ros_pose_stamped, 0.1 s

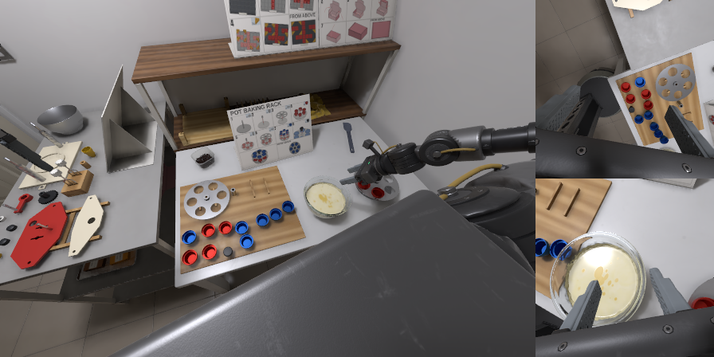R 363 -496 937, 48 26 -84, 44 -90 -3, 63. L 460 301 1242, 0 0 -100, 72 -69 0, 110. Base. Head -26 54. Camera 116 -31 1511, 53 -25 -81, -43 -90 0
right_pose: {position: {x: 0.3628, y: -0.4965, z: 0.9371}, orientation: {x: -0.935, y: -0.212, z: -0.273, w: 0.076}}
right_gripper: {position: 0.0632}
left_pose: {position: {x: 0.4600, y: 0.3006, z: 1.2422}, orientation: {x: 0.920, y: 0.391, z: 0.002, w: 0.000}}
left_gripper: {position: 0.1100}
base: {forward: 0.0000, left: 0.0000, turn_left: 0.000}
head: {pan: -0.449, tilt: 0.948}

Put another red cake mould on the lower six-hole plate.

right_pose: {position: {x: 0.3832, y: -0.4425, z: 0.9621}, orientation: {x: -0.914, y: -0.255, z: -0.302, w: 0.096}}
left_pose: {position: {x: 0.4601, y: 0.3003, z: 1.2421}, orientation: {x: 0.921, y: 0.391, z: 0.002, w: 0.000}}
base: {forward: -0.0001, left: 0.0000, turn_left: 0.000}
